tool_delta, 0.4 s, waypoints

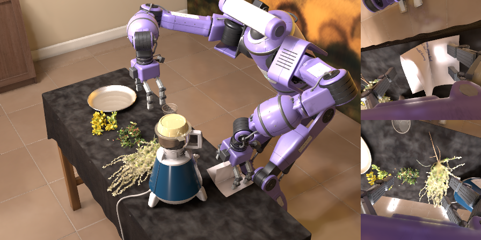R -158 1040 1625, 0 100 0, 53 0 -85, 128. L 149 1235 1401, -15 96 23, 51 28 -81, 128. Camera 1256, -2 58 82, 100 3 0

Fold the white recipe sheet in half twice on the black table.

R499500500500500500501 L501500518481500500500
